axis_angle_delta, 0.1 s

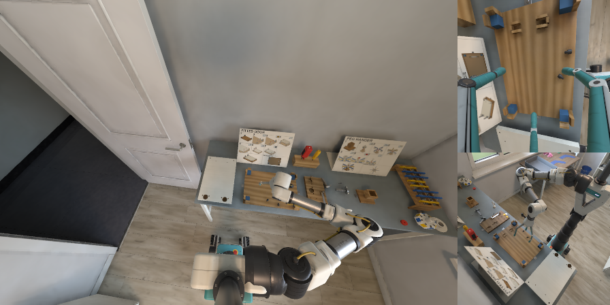R 472 -272 979, 27 -5 -96, -74 62 -24, 140, tips 0 -76 200, 66 38 200, -66 38 200. Base. Camera 48 -6 1985, 57 4 -82, 6 -100 -1

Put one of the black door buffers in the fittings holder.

position: -1.8 0.8 -2.0; rotation: 0.19 0.98 0.00 6.2; gripper: 12.1; thumb: 0.0 1.1 0.0; index: -0.9 -0.6 0.0; middle: 0.9 -0.6 0.0
